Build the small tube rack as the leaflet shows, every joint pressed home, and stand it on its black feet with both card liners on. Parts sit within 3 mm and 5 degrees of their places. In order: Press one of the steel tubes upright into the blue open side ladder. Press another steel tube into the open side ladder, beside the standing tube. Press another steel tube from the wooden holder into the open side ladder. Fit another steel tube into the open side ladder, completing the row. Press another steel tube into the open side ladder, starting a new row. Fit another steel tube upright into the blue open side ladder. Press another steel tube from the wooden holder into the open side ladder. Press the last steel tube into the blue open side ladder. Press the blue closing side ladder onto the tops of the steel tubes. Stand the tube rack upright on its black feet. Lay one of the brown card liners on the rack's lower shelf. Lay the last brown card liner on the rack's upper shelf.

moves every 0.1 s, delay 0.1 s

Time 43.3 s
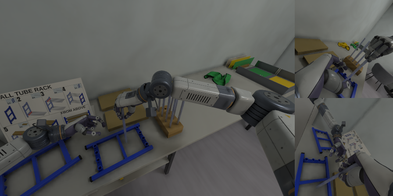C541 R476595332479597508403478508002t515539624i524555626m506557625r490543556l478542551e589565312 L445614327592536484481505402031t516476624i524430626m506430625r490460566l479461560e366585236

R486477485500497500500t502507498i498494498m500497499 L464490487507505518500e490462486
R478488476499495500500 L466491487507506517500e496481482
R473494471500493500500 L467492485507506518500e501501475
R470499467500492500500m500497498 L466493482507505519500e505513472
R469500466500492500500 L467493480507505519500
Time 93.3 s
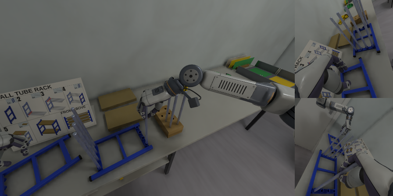C541 R500592329478597502404478485004t514537624i523557625m506556625r490543556l478541551e608557303 L387606293500600500445500417030t516476624i524430626m506430625r490460566l479461560e375589200

R500507500
R501507500
R501508501
R501510501500500501500
R501512501
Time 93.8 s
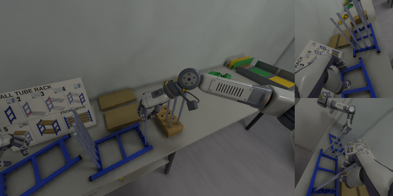C541 R500595329478597502404478484004t514537624i523557625m506556625r490543556l478541551e608559303 L387606293500600500445500417030t516476624i524430626m506430625r490460566l479461560e375589200

R501516501
R501521501
R501527500t500506498i499496498
R501531500t502509497m499496498
R501531500498500498500
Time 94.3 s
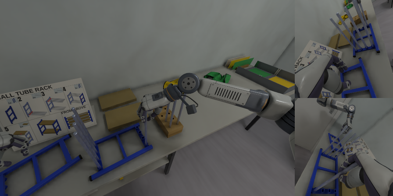C541 R499599331475597503404476484004t514538623i523557625m506556624r490543556l478541551e608563303 L387606293500600500445500417030t516476624i524430626m506430625r490460566l479461560e375589201

R501531500e499506500
Re499506500
hold
hold
Rt501504499i500498500m500498500
Rt500499500i500499500m500500501
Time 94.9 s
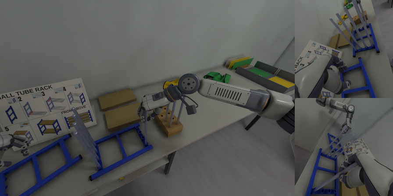C541 R499599331474597503404475485003t515538623i523557625m505555624r490543556l478541551e608562303 L387606293500600500445500417030t516476624i524430626m506430625r490460566l479461560e375589201

Rt500498500i500502500m500502500
Rt500496500i500504500m500504500
Rt500494501i500506500m500508500r500499502l500499501
Rt500493501i500505500m500508500r500499504l501497503
Rm501507500l501498505
Rm501505500r500499506
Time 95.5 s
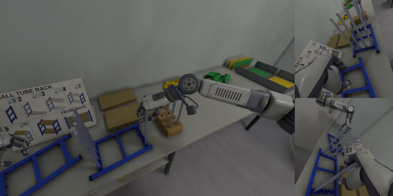C541 R499599331474596503405474485019t514530624i524564625m506565625r490542559l479539553e608562303 L387605293500600500445500417030t516476624i524430626m506430625r490460566l479461560e375589201

R501523500i500501500m501503501
R501509500r500499504l500500502
R501490500
R499470501m500499500r500500502l500500502
R499451500m500498500e497474504
